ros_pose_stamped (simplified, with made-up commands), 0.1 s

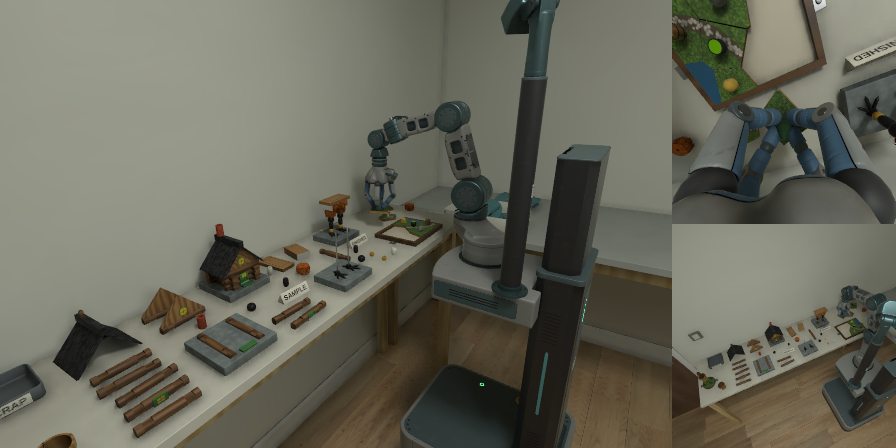R 523 -112 101, 1 0 -100, 92 39 1, 16, tips 0 -18 156, 18 0 157, 0 17 157, -17 0 157. Base. Camera -292 1152 562, 60 -73 -34, -78 -62 -4
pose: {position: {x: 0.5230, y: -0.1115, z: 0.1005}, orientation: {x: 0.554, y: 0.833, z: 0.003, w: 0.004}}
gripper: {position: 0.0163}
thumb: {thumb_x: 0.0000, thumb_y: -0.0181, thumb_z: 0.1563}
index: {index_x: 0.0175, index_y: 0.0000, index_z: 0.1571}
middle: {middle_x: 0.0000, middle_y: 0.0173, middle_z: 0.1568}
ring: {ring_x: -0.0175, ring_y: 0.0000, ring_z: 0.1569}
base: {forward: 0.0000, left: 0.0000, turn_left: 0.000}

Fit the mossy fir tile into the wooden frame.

pose: {position: {x: 0.4716, y: -0.0845, z: 0.0892}, orientation: {x: 0.659, y: 0.752, z: 0.002, w: 0.000}}
gripper: {position: 0.0018}
thumb: {thumb_x: 0.0000, thumb_y: -0.0082, thumb_z: 0.1515}
index: {index_x: -0.0001, index_y: 0.0000, index_z: 0.1478}
middle: {middle_x: 0.0000, middle_y: 0.0002, middle_z: 0.1479}
ring: {ring_x: 0.0003, ring_y: 0.0000, ring_z: 0.1478}
